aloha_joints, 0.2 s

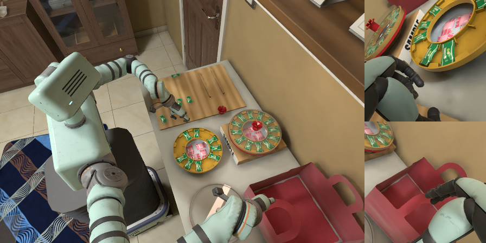R joints 57 120 -46 105 127 -61 27, 448 -484 258, 0 0 -100, 100 0 0, 81, tips 13 -10 103, 18 89 104, 3 90 105. L joints 64 45 -56 123 74 -85 64, 431 21 65, 1 -1 -100, -68 73 -2, 22, tips 13 -15 90, 13 -64 91, 5 -37 62. Torso joints 225. Base. Camera 229 -534 955, 20 51 -84, 90 -43 -5
[1.111, 0.781, -0.975, 2.155, 1.291, -1.486, 1.115, 0.28, 0.013, -0.015, 0.090, 0.013, -0.064, 0.091, 0.005, -0.037, 0.062, 0.994, 2.102, -0.797, 1.832, 2.210, -1.069, 0.466, 1.00, 0.013, -0.010, 0.103, 0.018, 0.089, 0.104, 0.003, 0.090, 0.105, 0.225, 0.000, 0.000, 0.000]

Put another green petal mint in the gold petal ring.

[1.053, 0.916, -0.924, 2.173, 1.274, -1.473, 1.182, 0.28, 0.013, -0.015, 0.091, 0.013, -0.064, 0.091, 0.005, -0.037, 0.062, 0.994, 2.101, -0.796, 1.832, 2.208, -1.070, 0.467, 1.00, 0.013, -0.010, 0.103, 0.018, 0.089, 0.104, 0.003, 0.090, 0.105, 0.225, 0.000, 0.000, 0.000]
